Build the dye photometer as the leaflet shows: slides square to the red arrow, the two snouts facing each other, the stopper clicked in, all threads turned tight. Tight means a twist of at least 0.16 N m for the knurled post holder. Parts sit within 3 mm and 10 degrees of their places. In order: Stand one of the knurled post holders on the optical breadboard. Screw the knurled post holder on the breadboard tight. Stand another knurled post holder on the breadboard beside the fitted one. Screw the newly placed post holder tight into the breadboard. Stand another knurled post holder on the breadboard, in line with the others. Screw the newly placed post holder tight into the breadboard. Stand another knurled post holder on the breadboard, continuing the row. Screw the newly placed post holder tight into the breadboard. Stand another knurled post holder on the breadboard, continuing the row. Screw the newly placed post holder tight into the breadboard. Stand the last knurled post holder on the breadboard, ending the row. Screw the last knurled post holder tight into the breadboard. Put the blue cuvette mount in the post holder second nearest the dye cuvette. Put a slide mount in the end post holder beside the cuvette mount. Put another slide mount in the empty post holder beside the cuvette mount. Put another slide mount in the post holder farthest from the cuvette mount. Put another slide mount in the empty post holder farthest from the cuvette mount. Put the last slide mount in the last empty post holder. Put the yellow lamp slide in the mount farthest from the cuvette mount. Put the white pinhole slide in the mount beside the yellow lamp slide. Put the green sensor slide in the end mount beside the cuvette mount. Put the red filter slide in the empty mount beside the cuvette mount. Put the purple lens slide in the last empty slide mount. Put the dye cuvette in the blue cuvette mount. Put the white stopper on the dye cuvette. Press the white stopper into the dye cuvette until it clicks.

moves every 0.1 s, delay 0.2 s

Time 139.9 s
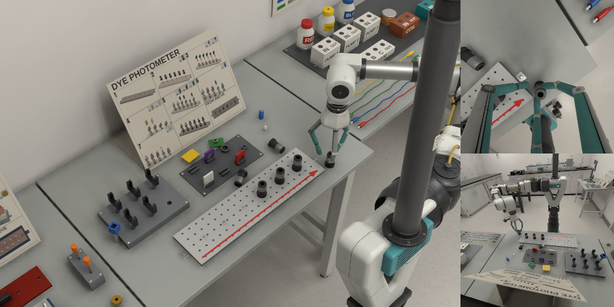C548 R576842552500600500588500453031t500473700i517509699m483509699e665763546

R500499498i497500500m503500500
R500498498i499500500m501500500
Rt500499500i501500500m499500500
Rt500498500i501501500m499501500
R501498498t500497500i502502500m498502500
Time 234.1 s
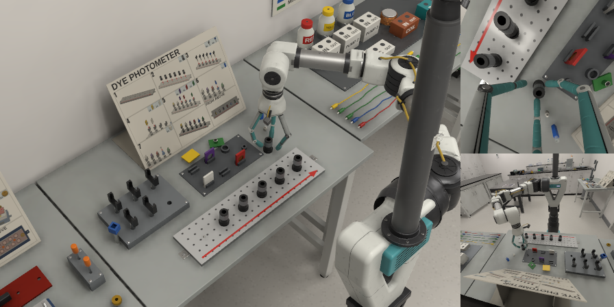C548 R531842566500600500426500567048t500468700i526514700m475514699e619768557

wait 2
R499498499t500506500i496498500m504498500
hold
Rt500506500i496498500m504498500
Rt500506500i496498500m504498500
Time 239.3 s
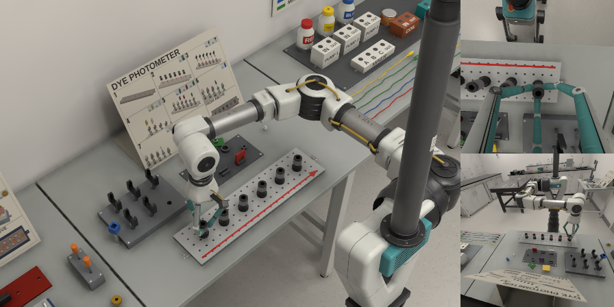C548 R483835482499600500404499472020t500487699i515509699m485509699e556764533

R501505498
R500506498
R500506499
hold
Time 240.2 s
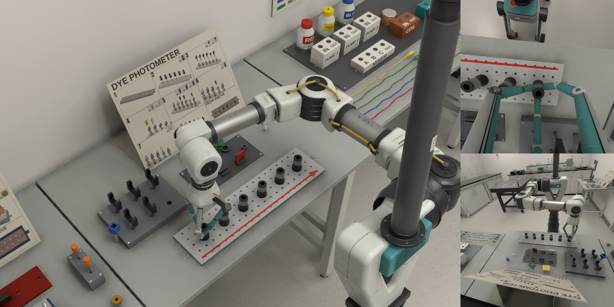C548 R483838482498600501405499469020t500487699i515509699m485509699e556765533

R498500497500561499500t500510497i487493496m515491494
R498500497500568500500t500511496i485492495m516489493
R498500498499571500500t500513496i483492494m518488492
R498500499499572500500
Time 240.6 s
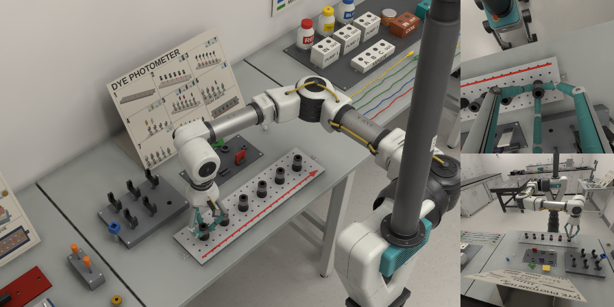C548 R483838481500600501402500522019t500487699i515508699m486509699e555765532

R498500499499572500500m517489493
R498500500500572500500
R498500500500572500500
R499500500501573500500
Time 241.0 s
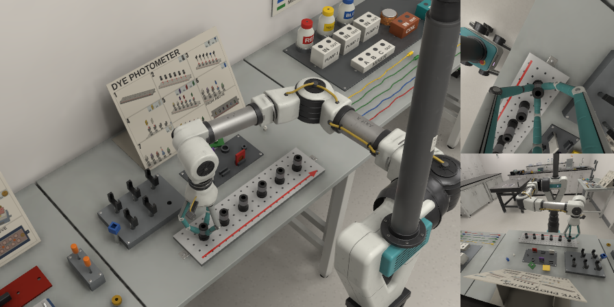C548 R482838481500600500446500584019t500487699i515508699m485509699e555766532

R499500500501573500500
R500500500501572500500
R500500500501572500500
R500500500501572500500
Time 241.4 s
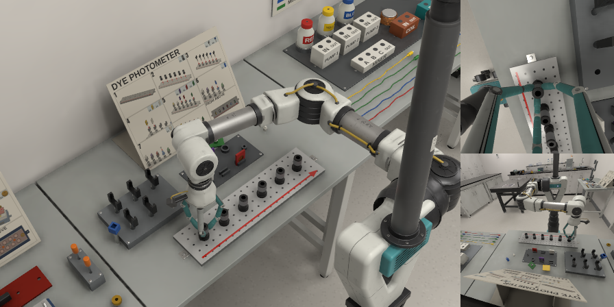C548 R482838481500600500521500598019t500487699i515508699m485509699e555767532

R501500500501572500500
R501500500501572500500i483494495
R501499500500572500500
R501499499500572500500
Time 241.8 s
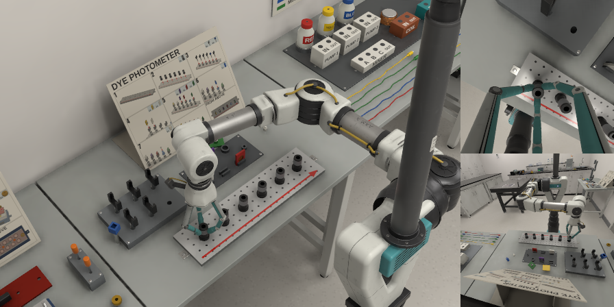C548 R482838481500600500584500555019t500486699i515508699m485508699e555767532

R501500499500572499500
R501500499500572499500e500499500
R501500498500572499500
R501499498501572499500
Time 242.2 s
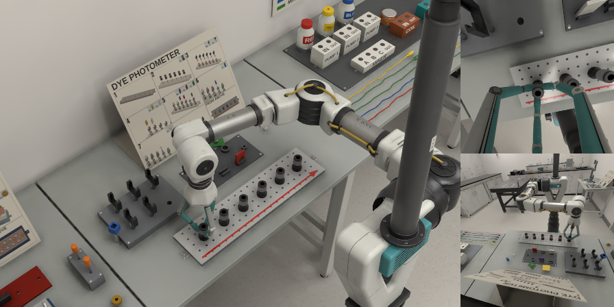C548 R482838482500600500598500480019t500486699i515508699m485508699e555768532

R501499498501572499500
R501499497500572500500
R501499497500572500500
R501499497500572500500
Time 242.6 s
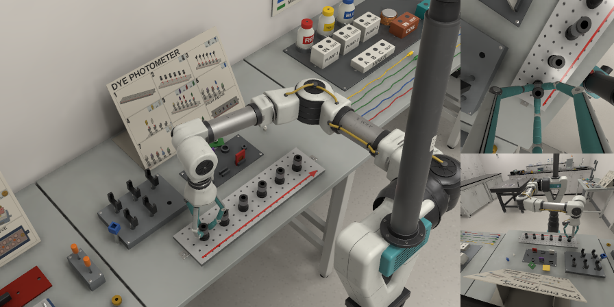C548 R482838482500600500555500416019t500487699i515508699m485509699e555767532

R500499497500572500500
R500499497500572500500
R500499497500572500500
R499499497500569500500
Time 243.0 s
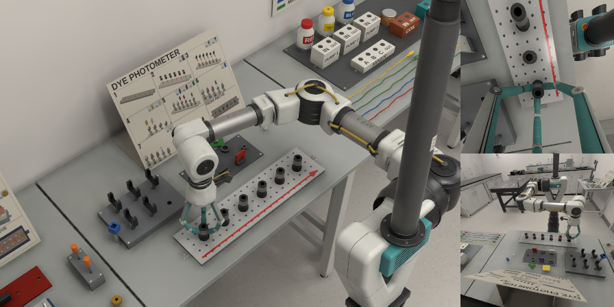C548 R482838482500600500480500402019t500487699i515508699m485509699e556768532

R499499497500550500500i482494494m517489493
R499499497500529500500
hold
hold
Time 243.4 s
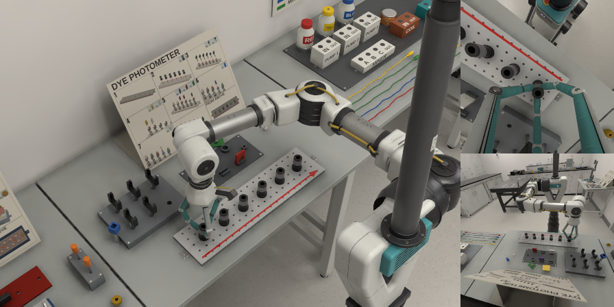C548 R483838482500600500428500431019t500486699i515508699m485508699e556769532

hold
hold
R498499497500499500500t500510497i487496496m513492495
R498499497500497500500t500503499i495499499m504497499
R499499498500495500500t500499500i501500500m499500500
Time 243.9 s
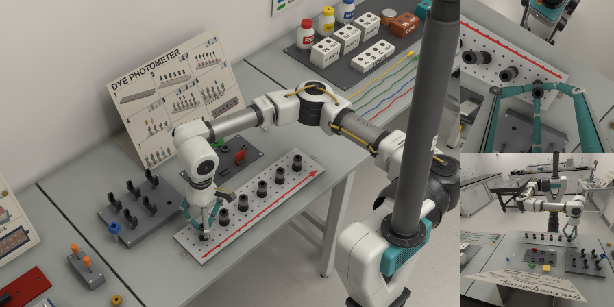C548 R482838482500600500425500434019t500486700i515508699m485508699e555769532

R499499498500489500500i501501500m499501500
R499500498500471501500t500499500i502501500m499502500
R499500498500450501500t500499500i502502500m498502500
R499499498500435501500t500494499i505503500m495503500
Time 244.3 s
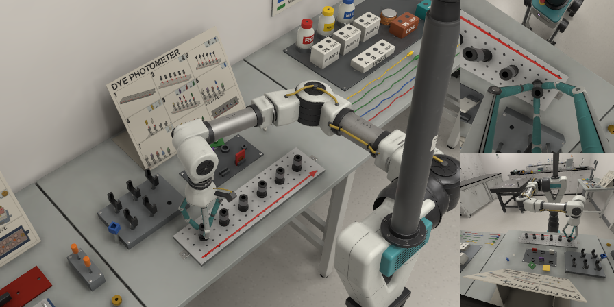C548 R482838482500600500433500426024t500483700i517509699m484509699e555769532

R500499499500427500500t500493499i503502500m496502500
R500499499500425500500m499501500
R500499499500424500500t500499500
R500499499500424500500
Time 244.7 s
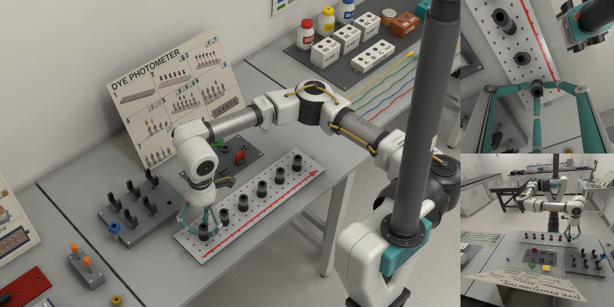C548 R482838481500600500500500400035t500476699i520511699m479511699e555768532

R500499499500423500500
R500499499500423500500
R500499498500423500500
R500499498500424500500
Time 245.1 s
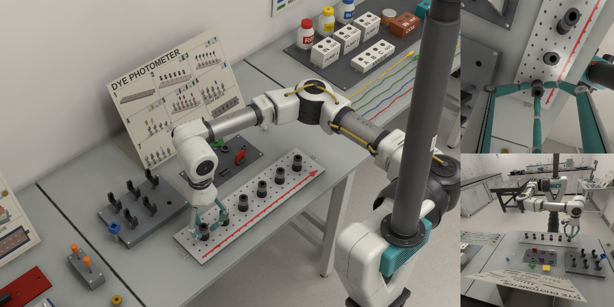C548 R482838482500600500574500433034t500477699i520511699m480511699e555767532

R500499498500424500500
R500499499500424500500
R500499499500423500500
R500499499500423500500
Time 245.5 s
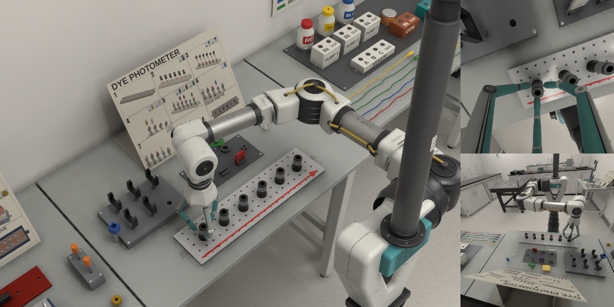C548 R482838481500600500600500509034t500477699i520511699m480511699e555767532

R501499499499423500500
R500499499499424500500
R500499499499424500500
R500499499500424500500
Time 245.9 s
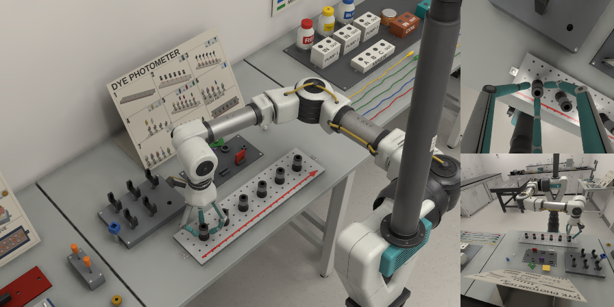C548 R482838481500600500560500580034t500477699i520511699m480511699e555766532

R500499498500423501500
R500499498500423501500
R500500499500423500500
R500500499500424500500
